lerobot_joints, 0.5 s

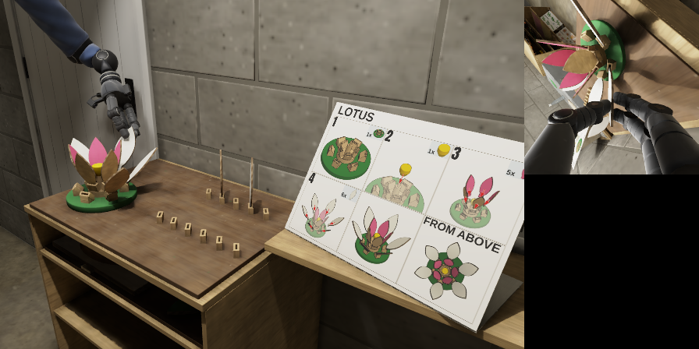R joints -52 141 -16 81 -73 41 106, 454 -893 149, -70 -21 -68, 71 -35 -62, 0, tips 0 -11 175, 15 10 177, -15 9 177. Torso joints 660. Base. Camera -790 -1011 511, 90 -21 -38, -22 -98 1
{"j1.pos": -51.9, "j2.pos": 140.6, "j3.pos": -16.5, "j4.pos": 81.0, "j5.pos": -72.6, "j6.pos": 41.0, "j7.pos": 106.5, "grip.pos": 0, "thumb_x.pos": 0.0, "thumb_y.pos": -10.8, "thumb_z.pos": 175.2, "index_x.pos": 15.2, "index_y.pos": 9.5, "index_z.pos": 177.0, "middle_x.pos": -15.2, "middle_y.pos": 9.3, "middle_z.pos": 177.2, "t1.pos": 660.2, "forward.pos": 0.0, "left.pos": 0.0, "turn_left.pos": 0.0}

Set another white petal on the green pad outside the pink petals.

{"j1.pos": -51.1, "j2.pos": 139.8, "j3.pos": -16.1, "j4.pos": 82.3, "j5.pos": -72.2, "j6.pos": 40.0, "j7.pos": 107.5, "grip.pos": 0, "thumb_x.pos": 0.0, "thumb_y.pos": 10.5, "thumb_z.pos": 164.0, "index_x.pos": 15.2, "index_y.pos": -7.4, "index_z.pos": 169.2, "middle_x.pos": -15.2, "middle_y.pos": -7.6, "middle_z.pos": 169.4, "t1.pos": 660.3, "forward.pos": 0.0, "left.pos": 0.0, "turn_left.pos": 0.0}
